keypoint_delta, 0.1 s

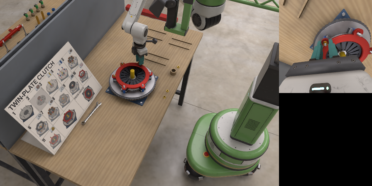R 4 1142 1140, 0 100 0, 47 0 -88, 23. Base. Camera 1250, 0 79 62, 100 0 0

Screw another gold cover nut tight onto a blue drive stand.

R500500501508501478491501522 B500500500
